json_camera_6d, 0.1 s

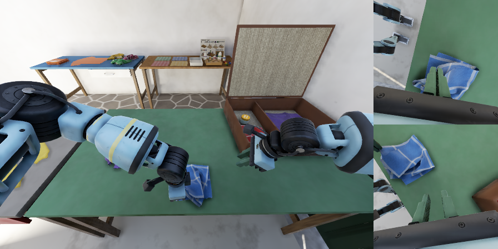R 205 135 475, -35 51 79, 36 -70 62, 25. L -33 249 476, 1 70 71, -12 -71 69, 2. Base. Head 0 41. Camera 1378, 0 -75 -66
{"right": {"position": [0.205, 0.135, 0.475], "rotation": [-0.867, -0.494, -0.059, 0.358, -0.701, 0.616], "gripper": 0.025}, "left": {"position": [-0.033, 0.249, 0.476], "rotation": [-0.993, 0.090, -0.078, -0.119, -0.709, 0.695], "gripper": 0.002}, "base": [0.000, 0.000, 0.000], "head": [-0.001, 0.723]}

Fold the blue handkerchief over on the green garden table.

{"right": {"position": [0.205, 0.135, 0.475], "rotation": [-0.868, -0.494, -0.058, 0.358, -0.702, 0.616], "gripper": 0.025}, "left": {"position": [-0.046, 0.207, 0.462], "rotation": [-0.994, 0.084, -0.073, -0.111, -0.704, 0.702], "gripper": 0.005}, "base": [0.000, 0.000, 0.000], "head": [-0.001, 0.724]}
